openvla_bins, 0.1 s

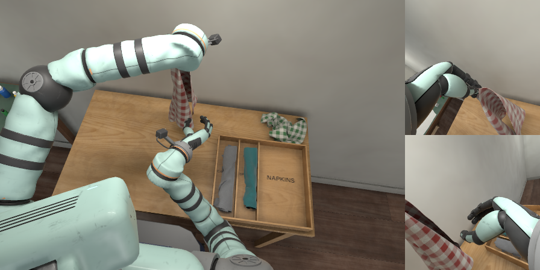R -21 -44 782, -13 -64 76, 99 -10 9, 25, tips 13 21 104, 18 59 105, 4 60 105. L -71 -213 718, 9 23 97, 66 72 -23, 0, tips 12 -41 104, 19 -43 106, 3 -38 104. Base. Camera 985, 3 -47 -88

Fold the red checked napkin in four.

125 118 129 128 129 130 42 129 136 126 128 124 127 128 125 127 128 128 128 128 128 128 0 128 128 128 128 128 128 128 128 128 128 128 128
